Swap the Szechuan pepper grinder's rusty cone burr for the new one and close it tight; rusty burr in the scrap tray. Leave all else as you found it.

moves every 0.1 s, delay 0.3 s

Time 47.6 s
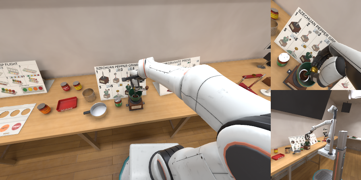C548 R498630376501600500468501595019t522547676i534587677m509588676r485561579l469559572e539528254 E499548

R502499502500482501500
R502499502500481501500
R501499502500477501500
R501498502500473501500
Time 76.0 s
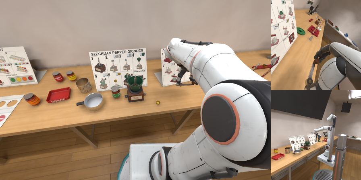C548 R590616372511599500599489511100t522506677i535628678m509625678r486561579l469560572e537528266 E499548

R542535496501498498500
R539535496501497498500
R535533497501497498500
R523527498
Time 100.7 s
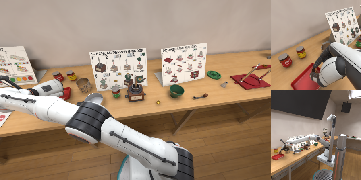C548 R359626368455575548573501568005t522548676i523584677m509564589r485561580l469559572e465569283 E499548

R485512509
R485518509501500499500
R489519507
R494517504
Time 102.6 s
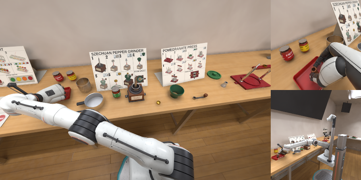C548 R352641373455575548572499569009t522545676i523587677m509564589r485561580l469559572e458586286 E499548

Rt499497500i499503500m500499508r500499505l501498507
Ri499500501m500501507l501498506
Ri500499501m499502505r500500503l501501504
Rm499501505l501500502
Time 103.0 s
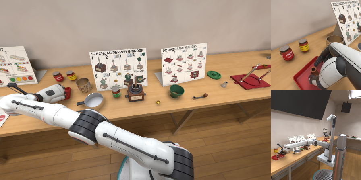C548 R352641373455575548572499569020t522537676i522597677m509562597r485559587l469557578e458586286 E499548

Ri500499500r500500503l501500502
Rm500500502r500500503
Rm500499502l501499502
Rr500499502
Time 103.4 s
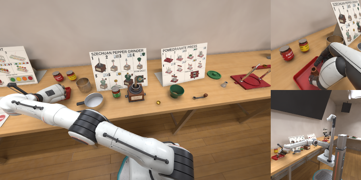C548 R352641373455575548572499569021t521537676i522596678m509563603r486559591l470556583e458586286 E499548

R502499499m500499502
R502498499r500499501
Rr500499501
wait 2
R504487497
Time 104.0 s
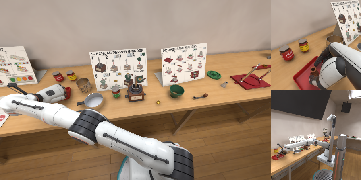C548 R352641373455575548572499569021t521537676i522596678m509561605r486558593l470555585e458585286 E499548

R509475494
R522469495500502500500
R537472497500504500500
R547474499500505500500
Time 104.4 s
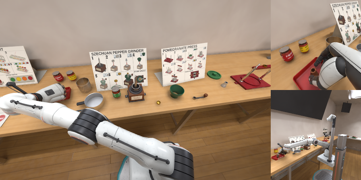C548 R353635371455575548572499569021t521537676i522596678m509561605r486557594l470555585e460580285 E499548

R551476500500506499500
R552478501500507499500
R552478501500507499500
R552478501500507499500
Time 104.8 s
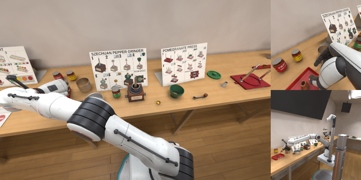C548 R371625371458575551576499565021t521537676i522596678m509561605r486557594l470555585e472560283 E499548

R551479501500507499500
R551479501500507499500
R552478501500507499500
R552478501500507500500
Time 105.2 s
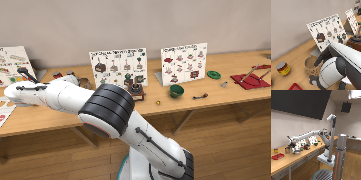C548 R394615372462574555582499558021t521537676i522596678m509561605r486557594l470555585e487545280 E499548

R552478501500508500500
R552479502499508499500
R551480502500507499500
R552481502500508499500
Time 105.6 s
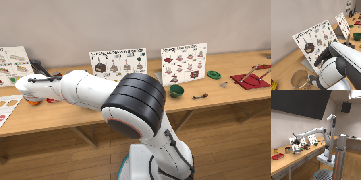C548 R413607372466574558586500551021t521537676i522596678m509561605r486557594l470555585e499538277 E499548

R553482501500509499500
R553484502500509499500
R554486502500510499500
R553488503500510499500
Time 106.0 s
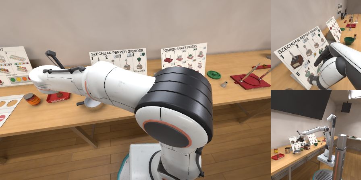C548 R435599373472574561591500542021t521537676i522596678m509561605r486557594l470555585e514531273 E499548

R553489503501511499500
R554491503501511499500
R554493503500512499500
R555494504500513500500
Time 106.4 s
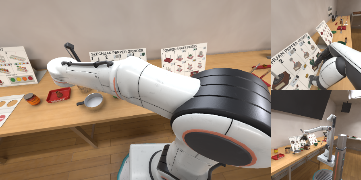C548 R462593375481573565596499528021t521537676i522596678m509561605r486557594l470555585e529528266 E499548

R553496504500513499500
R554497504501513499500
R555498504501513499500
R554499504500513499500
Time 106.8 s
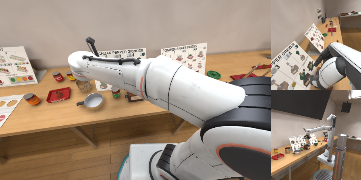C548 R485591376492573568599500512021t521537676i522596678m509561605r486557594l470555585e537528261 E499548

R554500505500514499500
R555500505501514499500
R554499505501513499500
R554499504500514499500
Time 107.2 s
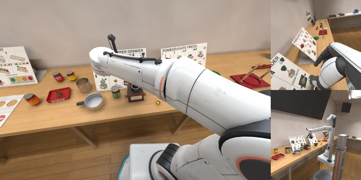C548 R509590378504573568600500494021t521537676i522596678m509561605r486557594l470555585e541528257 E499548

R554499505500514499500
R554500505501513499500
R554501505501513499500
R554501505500513499500
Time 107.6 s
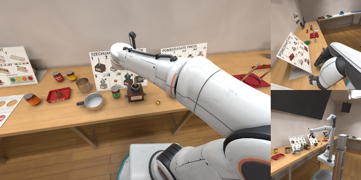C548 R533590380516573567597500476021t521537676i522596678m509561605r486557594l470555585e541528255 E499548

R554503506500513498500
R555505506501513498500
R554507506501512499500
R553508506501511499500
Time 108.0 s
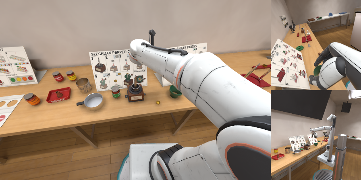C548 R557591382528572563591500459021t521537676i522596678m509561605r486557594l470555585e538528256 E499548

R553510507500511499500
R553512507500511499500
R553514507501510499500
R553515507501509498500
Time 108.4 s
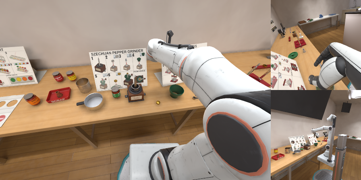C548 R581595385538572558584500445021t521537676i522596678m509561605r486557594l470555585e536528263 E499548

R552517507500509498500
R551518507500508499500
R551519508501508499500
R551521507501508499500
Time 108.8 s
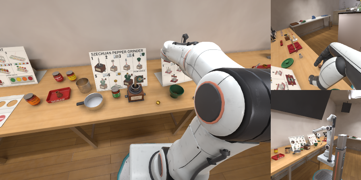C548 R604602388546571553576500434021t521537676i522596678m509561605r486557594l470555585e538529275 E499548

R550521507501507499500
R550521507501507498500
R551521508500507498500
R551522508500507499500
